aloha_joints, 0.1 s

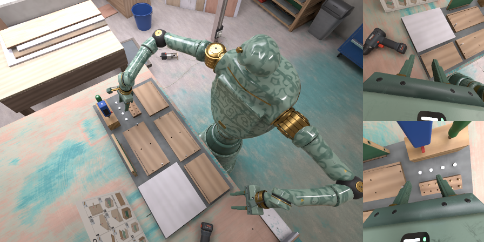R joints 88 69 -98 89 97 -69 48, 525 -461 153, 31 -3 -95, -8 -100 0, 64. L joints -31 81 32 131 101 -60 10, 406 323 246, 49 -41 -77, -64 -77 1, 45. Torso joints 370. Base. Camera 665 216 1183, -30 -33 -89, -78 62 4
[-0.545, 1.407, 0.554, 2.278, 1.766, -1.046, 0.173, 0.41, 1.534, 1.208, -1.710, 1.552, 1.701, -1.206, 0.830, 0.58, 0.370, 0.000, 0.000, 0.000]

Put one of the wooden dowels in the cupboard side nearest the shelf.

[-0.544, 1.405, 0.559, 2.280, 1.768, -1.051, 0.176, 0.41, 1.491, 1.212, -1.792, 1.610, 1.628, -1.114, 0.883, 0.22, 0.369, 0.000, 0.000, 0.000]
